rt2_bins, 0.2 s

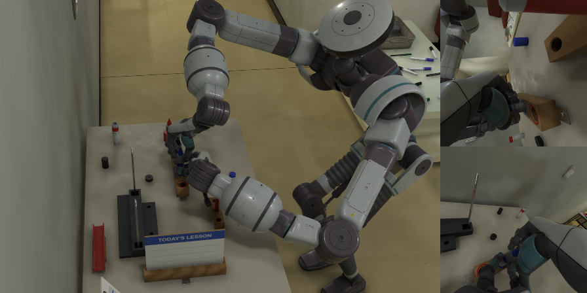R 744 -55 122, 0 1 -100, 44 -90 -1, 20, tips 21 38 153, 35 79 155, 9 79 154. L 744 -51 71, 43 -74 -52, 87 50 0, 17, tips 21 -39 153, 34 -76 154, 9 -76 155. Base. Camera 1307 1384 1384, -35 -70 -62, -91 41 4

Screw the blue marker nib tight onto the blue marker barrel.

0 129 128 128 128 127 188 207 128 125 128 128 131 128 128 130 128 128 128 128 128 128 128 250 128 128 128 128 128 128 128 128 128 128 128 128
